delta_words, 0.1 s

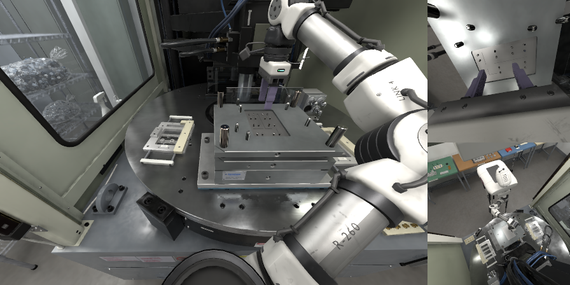R 170 198 450, 0 100 0, -2 0 100, 57. Base. Head 0 40. Camera 686, 0 64 77, 100 0 0

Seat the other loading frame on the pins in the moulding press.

R right 1 B497540502
